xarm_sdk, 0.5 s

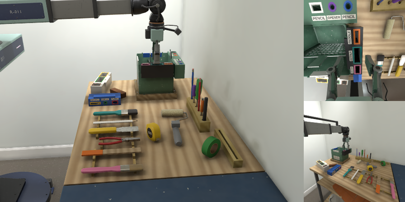R 780 -32 198, -1 0 -100, 0 -100 0, 55. Base. Camera 644 -1293 560, 8 91 -41, 100 -9 0
arm.set_servo_cartesian([779.6, -31.8, 198.4, 179.7, 0.6, 0.0])
arm.set_gripper_position(484)
base.move(0.0, 0.0, 0.0)

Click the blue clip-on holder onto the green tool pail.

arm.set_servo_cartesian([662.6, -37.4, 184.9, 180.0, 14.8, 0.6])
